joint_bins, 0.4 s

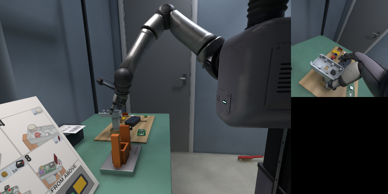R joints 141 21 16 117 82 61 -4, 501 -244 141, 43 -1 -90, -3 -100 0, 74, tips 13 -4 104, 20 83 105, 5 83 106, -9 34 55. Torso joints 809. Base. Camera 260 361 329, 15 -97 -21, -99 -15 -4

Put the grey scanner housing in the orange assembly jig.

119 128 128 120 125 124 127 233 128 128 128 128 128 128 128 128 128 128 128 128 128 128 128 128
